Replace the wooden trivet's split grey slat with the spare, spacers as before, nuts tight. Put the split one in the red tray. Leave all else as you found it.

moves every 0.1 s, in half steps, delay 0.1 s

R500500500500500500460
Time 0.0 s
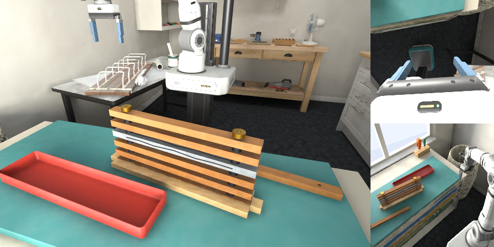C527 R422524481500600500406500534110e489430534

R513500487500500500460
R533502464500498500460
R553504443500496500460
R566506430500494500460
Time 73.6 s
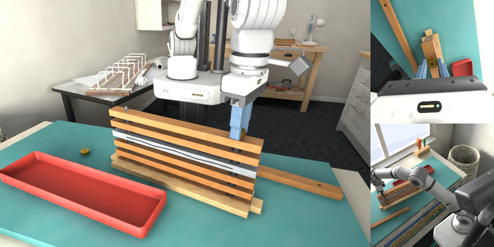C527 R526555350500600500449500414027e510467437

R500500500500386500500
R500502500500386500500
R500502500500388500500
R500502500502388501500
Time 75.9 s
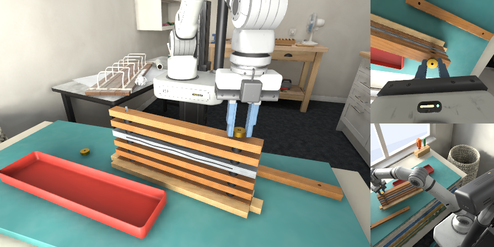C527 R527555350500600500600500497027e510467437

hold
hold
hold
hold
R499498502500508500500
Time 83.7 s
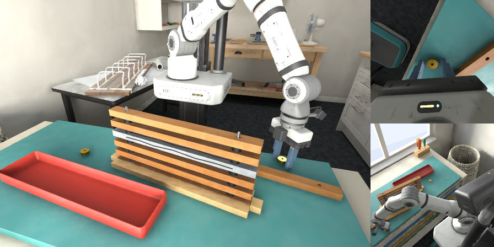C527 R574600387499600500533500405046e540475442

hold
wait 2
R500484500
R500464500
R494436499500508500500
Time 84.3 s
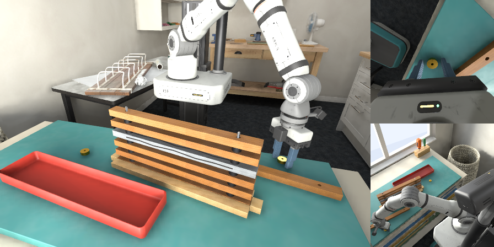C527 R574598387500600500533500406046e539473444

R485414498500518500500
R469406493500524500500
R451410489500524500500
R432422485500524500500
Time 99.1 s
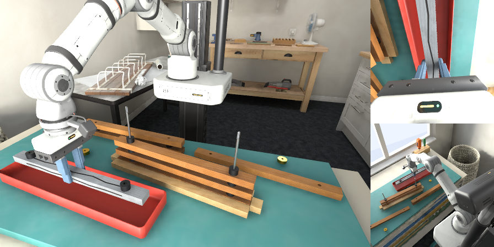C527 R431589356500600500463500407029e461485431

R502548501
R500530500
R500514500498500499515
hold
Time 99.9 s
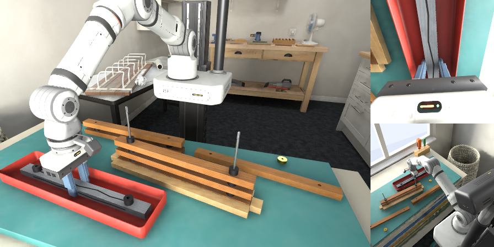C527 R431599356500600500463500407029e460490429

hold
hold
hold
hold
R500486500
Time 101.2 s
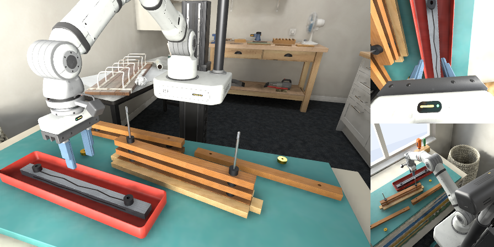C527 R439575358500600500462500408044e465476435

R606476526
R610492527501502498500
R611498525
R613498526500502500500
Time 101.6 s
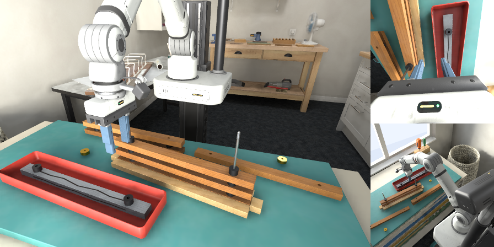C527 R464571364500600500460500408044e480462441

R613498526500502500500
R613498526501502498500
R610500527501502498500
R612498528
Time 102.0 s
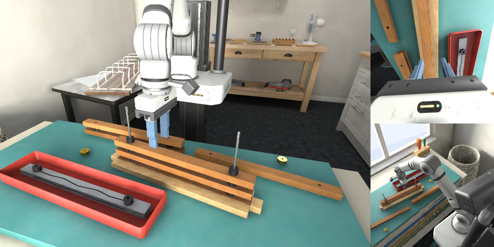C527 R485570369500600500459500409044e489457444

R613498526500502500500
R613498526
R611500525501502498500
R611498525501504498500
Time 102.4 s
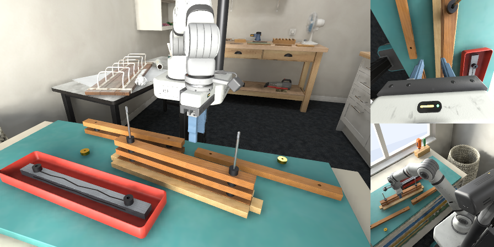C527 R512570376499600500457500410044e503453448

R611502525
R606520526
R593542524500502500500
R562560514
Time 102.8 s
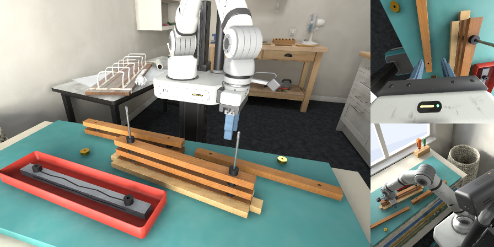C527 R532573381499600500456500410044e512454449

R532566505499502497500
R511544502
hold
R499498502500500500500
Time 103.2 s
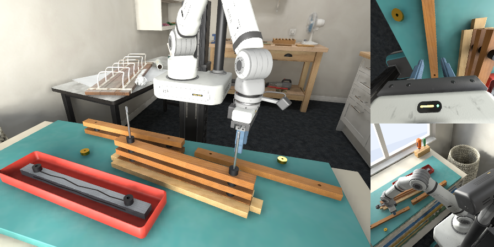C527 R539584382500600500455500411044e518459445

hold
R502504497
R522518487
R542536476
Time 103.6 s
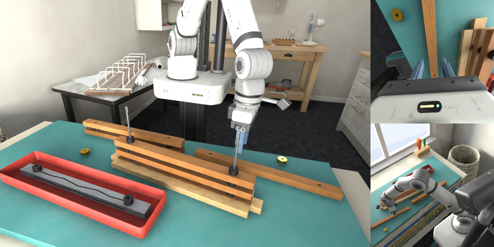C527 R539584382500600500454500411044e518460445

R558552470
R562558467
R542554476
R519546488
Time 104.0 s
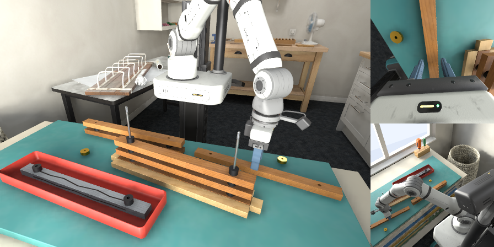C527 R552597376500600501455500411044e527473437

R504526498
hold
R500500500
R500500500500500500460
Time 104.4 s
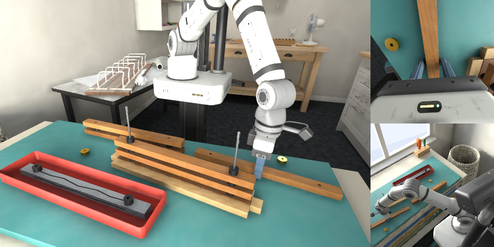C527 R552600375500600500455500411044e527475436

R500500500500500500460
R500498500500500500460
R500498500500500500467
hold
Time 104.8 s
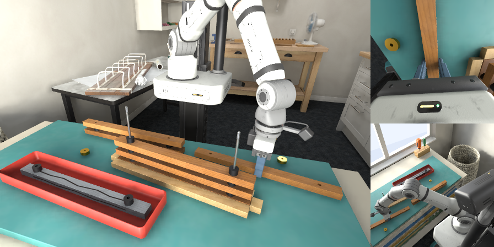C527 R552600375500600500455500411030e527476436

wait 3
R499494502
R499482502
R496452500
R489424498
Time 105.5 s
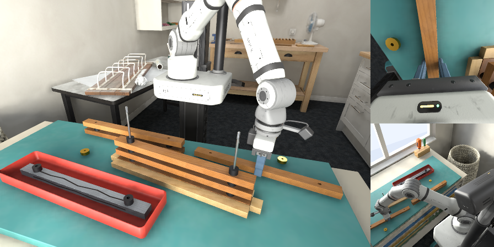C527 R552599375500600500455500411029e527475436

R476406497
R464406497
R449414495
R435422491
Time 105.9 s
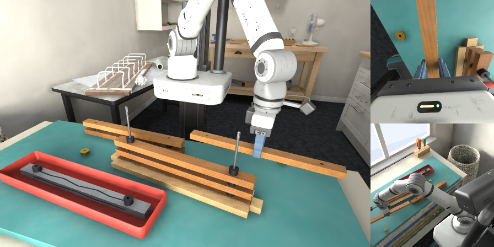C527 R548581375500600500455500411029e522464442

R424432491
R417440490
R415444490
R413444489
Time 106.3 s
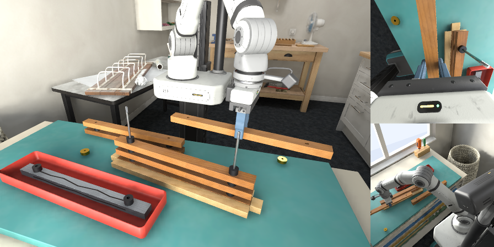C527 R530565372500600500455500411029e510454448

R412446491
R413446489
R413446489
R415446490
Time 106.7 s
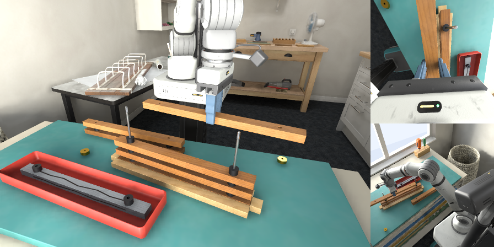C527 R511553369500600500455500411029e501450451

R421456492
R430472493
R452506494
R474532496
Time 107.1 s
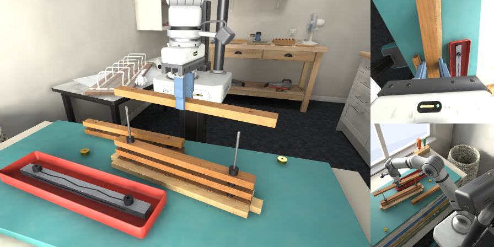C527 R496546368500600500455500411029e495449453

R492528498
hold
R501500503
R502500501500498500500
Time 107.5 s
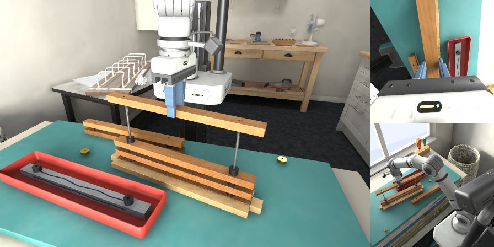C527 R493550367500600500455500411029e494451451

hold
R500498500
hold
R499506502
R500514500
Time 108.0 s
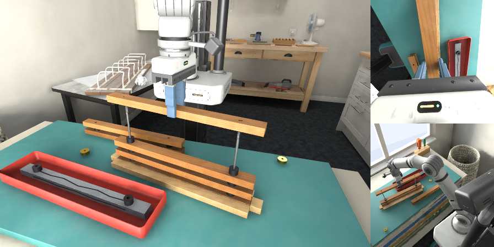C527 R493550367500600500455500410029e494451450

R500516500
R500514500
hold
R500502500
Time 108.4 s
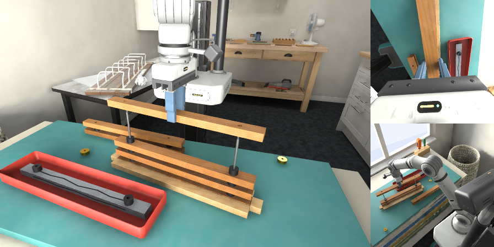C527 R493554367500600500455500410029e494452449

hold
hold
R502524501
R502550501
R500566500
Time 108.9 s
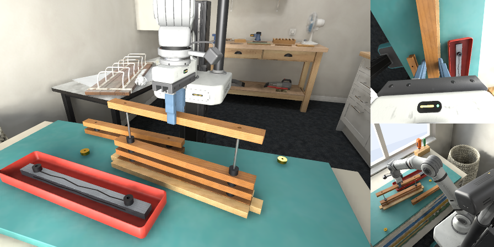C527 R493556367500600500455500410029e494453449

R500568500
R499568502
R500562500
R500540500
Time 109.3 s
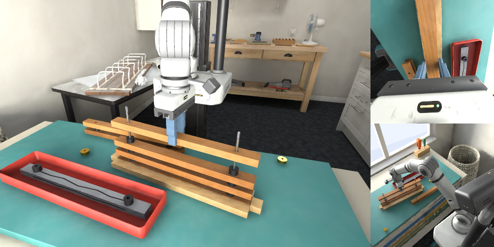C527 R493571367500600500455500411029e494458443

R499516502500500500517
R501502503
hold
hold
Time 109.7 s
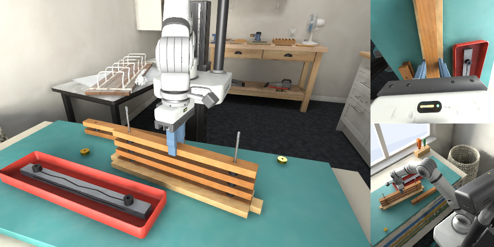C527 R493576367500600500455500411031e494461440

hold
hold
hold
hold
R500480500
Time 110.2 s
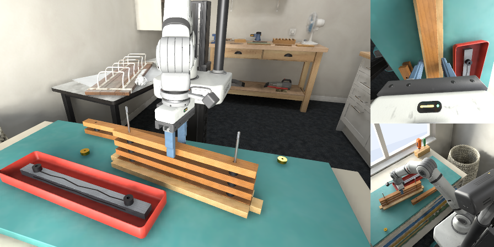C527 R493576367500600500455500411046e494461441

R497460498500502500494
R487450490498504499500
R476456478500506500500
R455484459500508500500
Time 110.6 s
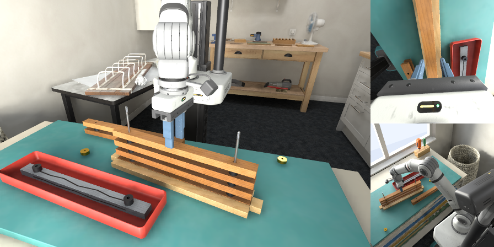C527 R491568366500600500454500411040e493458443

R438518444500510500500
R427536435500508500500
R428540433500508500500
R431542437499508502500
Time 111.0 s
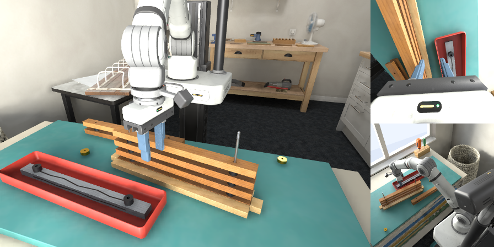C527 R478572353500600500448501414040e487467436

R435548442499508502500
R453556458499508502500
R476558478498508499500
R492536493
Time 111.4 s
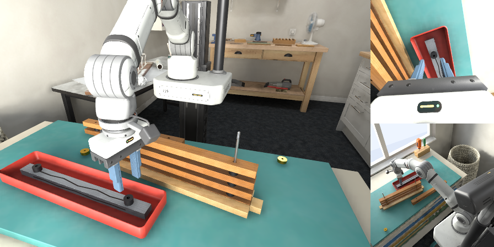C527 R467584342500600501442501418040e480486425

R498512499
R500500500499500502500
hold
hold
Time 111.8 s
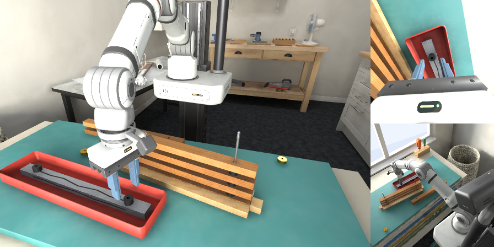C527 R466586342500600500442500419040e480487425

R500518500
R502538501
R503544499
R500534500
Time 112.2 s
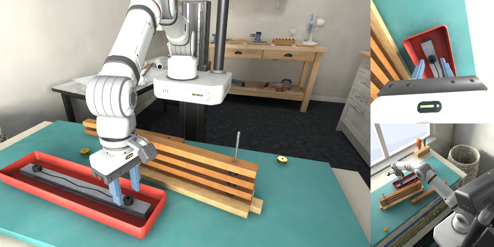C527 R466592342500600500442500419040e480491423

R500516500
R499506502
hold
R500500500500500500460
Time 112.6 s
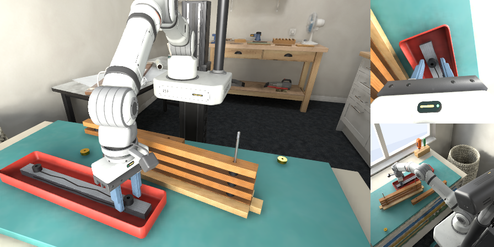C527 R466595342500600500442500419040e480492423

hold
hold
hold
hold
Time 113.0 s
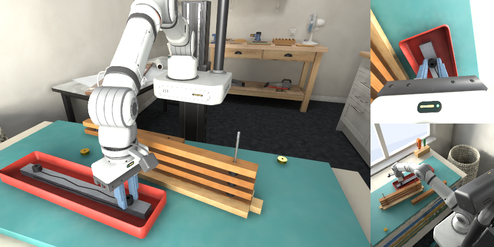C527 R466595342500600500442500419021e480492423

hold
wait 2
R500480500
R503458502500498500500
R514434504500494500500
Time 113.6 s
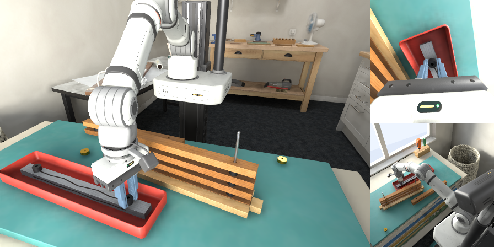C527 R466592342500600500442500418020e480489424

R532420505500490500500
R557422506500488500500
R575432511500488500500
R587438511502488501500
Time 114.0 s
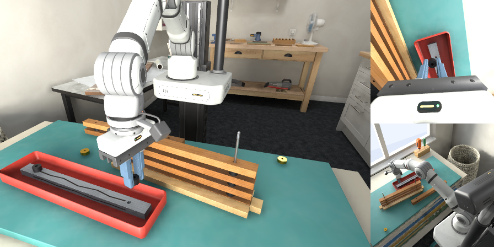C527 R473578343500600499447499415020e484481427

R587440511503488499500
R587442511501488498500
R587442511500488500500
R589440512500488500500
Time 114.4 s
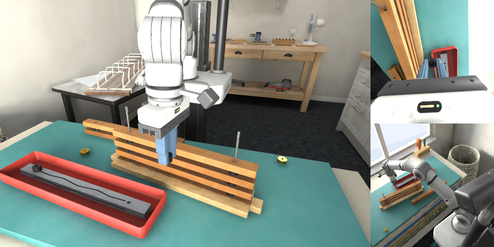C527 R494564346500600500456500410020e496470433

R589440512500488500500
R587440511501488498500
R587442511501488498500
R583452510500488500500
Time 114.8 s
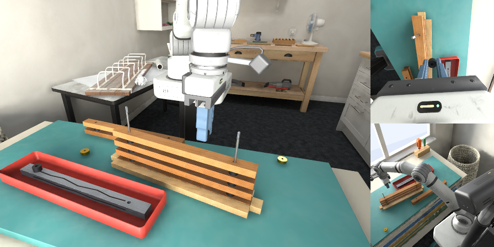C527 R510553348500600500463500407020e502466436

R574468510500488500500
R550502507500488500500
R524532503500490500500
R507530500
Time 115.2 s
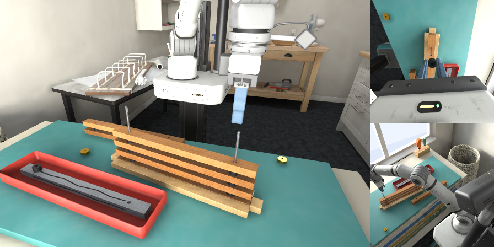C527 R526547350499600500472500404020e509464439

R502512501
hold
hold
R498512499
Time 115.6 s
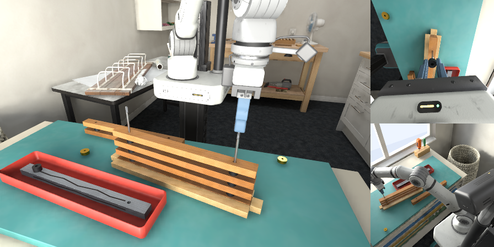C527 R527551350500600500474500403020e510465438

R498524499
R500518500
hold
hold
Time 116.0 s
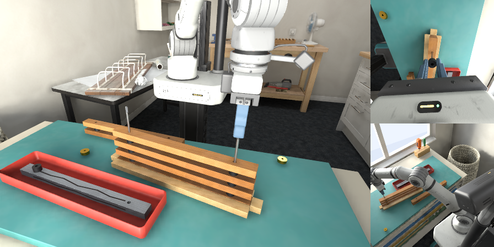C527 R527554350500600500474500403020e510466437

R500500500
R500506500
R500532500
R500560500
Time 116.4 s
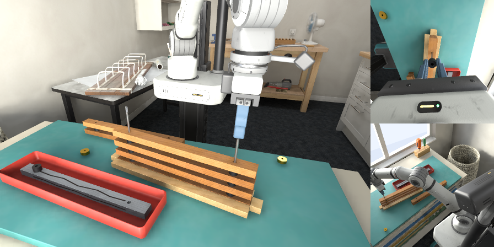C527 R527554350500600500474500403020e510466437

R500578500
R500576500
R499550502
R500520500498500499516
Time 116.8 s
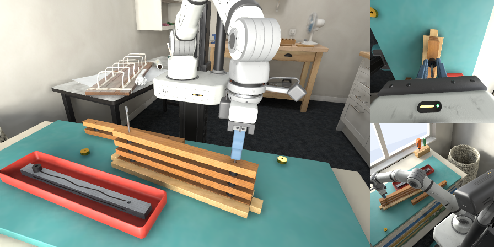C527 R527571350499600500474500403020e511473433

R500502500
hold
hold
hold
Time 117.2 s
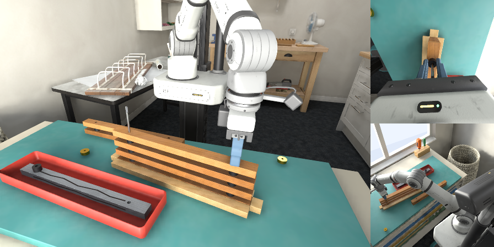C527 R526572350500600500474499403020e511473433

hold
hold
hold
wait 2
R500476500
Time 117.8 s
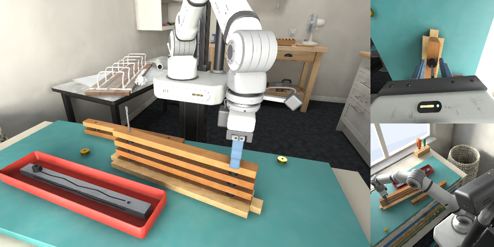C527 R527572350500600499474499403036e511473433

R500452500
R499438502
R499436502
R500434500
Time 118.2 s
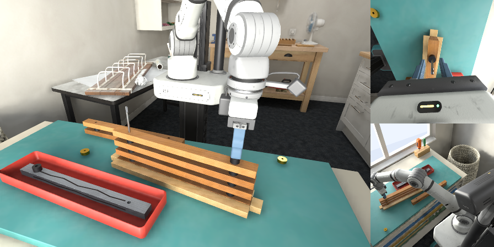C527 R526562350500600499474499403036e510468436

R497436501502502501504
R481440505502508501500
R458450507500514500500
R427482512500518500500
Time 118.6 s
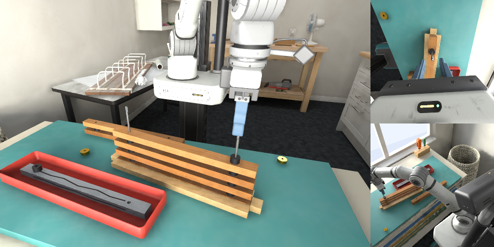C527 R525550350499600500471500404040e509465438

R404516516501518498500
R394534517501518498500
R391534518500518500500
R393532519499518502500
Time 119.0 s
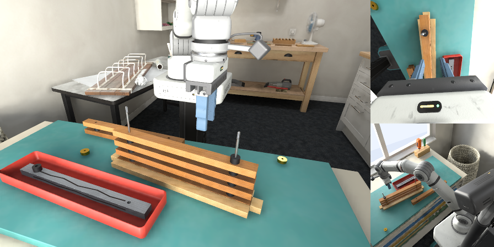C527 R506551353501600500459500409040e500461441

R393534519500518500500
R391534518500518500500
R391534518502518501500
R393534519501516503500
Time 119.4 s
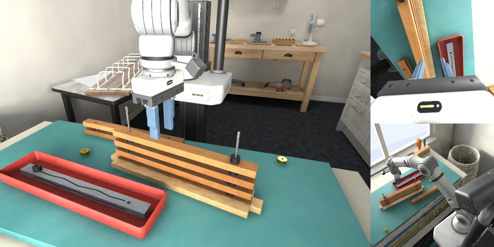C527 R483558357501600500447500415040e489460441

R393534519499516502500
R393534519500518500500
R393534519500518500500
R392534516500518500500
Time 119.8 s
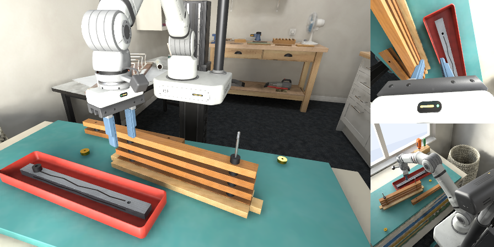C527 R457567361500600500435501424040e475464440

R391534518499518502500
R391534518499518502500
R393534519500518500500
R393534519500518500500
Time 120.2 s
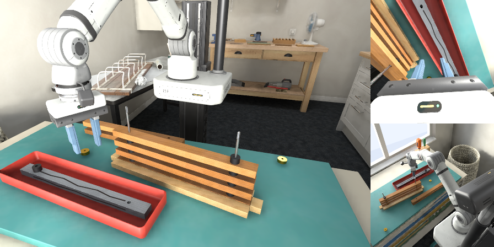C527 R436573364500600500427500432040e465469440

R393534519499518502500
R393534519501518503500
R394534517502516501500
R405530515500514500500
